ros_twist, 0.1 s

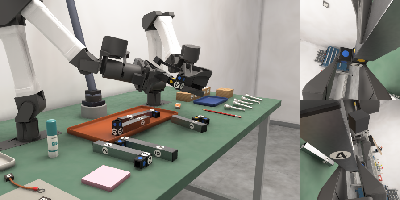R 300 44 984, 52 82 -23, 33 5 94, 24. L 382 57 965, 66 -73 -18, -32 -6 -94, 46. Camera 868 -680 1103, -63 74 -22, 76 65 1

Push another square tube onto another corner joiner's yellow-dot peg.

right_twist: {linear: {x: 0.000, y: 0.000, z: 0.000}, angular: {x: 0.00, y: 0.00, z: 0.00}}
right_gripper: {position: 0.014}
left_twist: {linear: {x: 0.000, y: 0.000, z: 0.000}, angular: {x: 0.00, y: 0.00, z: 0.00}}
left_gripper: {position: 0.036}
